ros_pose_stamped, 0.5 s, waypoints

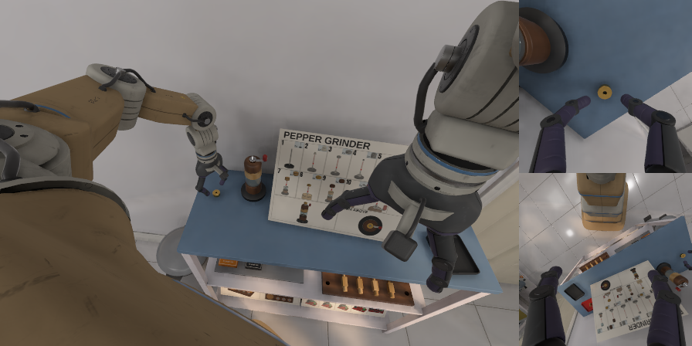R 283 30 406, 0 0 -100, 0 100 0, 126, tips 0 -74 146, 0 74 147. L 357 506 47, 0 0 -100, -100 5 0, 45, tips 0 31 146, 0 -31 147. Base. Head 41 49. Camera 75 55 713, 49 43 -76, 66 -75 0
right_pose: {position: {x: 0.2829, y: 0.0299, z: 0.4060}, orientation: {x: 0.000, y: -1.000, z: 0.001, w: 0.001}}
right_gripper: {position: 0.1261}
right_thumb: {thumb_x: 0.0000, thumb_y: -0.0744, thumb_z: 0.1461}
right_index: {index_x: 0.0000, index_y: 0.0736, index_z: 0.1467}
left_pose: {position: {x: 0.3571, y: 0.5060, z: 0.0471}, orientation: {x: 0.690, y: -0.724, z: 0.001, w: 0.001}}
left_gripper: {position: 0.0452}
left_thumb: {thumb_x: 0.0000, thumb_y: 0.0313, thumb_z: 0.1462}
left_index: {index_x: 0.0000, index_y: -0.0305, index_z: 0.1468}
base: {forward: 0.0000, left: 0.0000, turn_left: 0.000}
head: {pan: 0.718, tilt: 0.856}

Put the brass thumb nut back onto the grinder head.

left_pose: {position: {x: 0.3577, y: 0.5051, z: 0.0189}, orientation: {x: 0.688, y: -0.725, z: 0.001, w: 0.000}}
left_gripper: {position: 0.0292}
left_thumb: {thumb_x: 0.0000, thumb_y: 0.0223, thumb_z: 0.1462}
left_index: {index_x: 0.0000, index_y: -0.0220, index_z: 0.1467}
base: {forward: -0.0001, left: 0.0001, turn_left: 0.000}
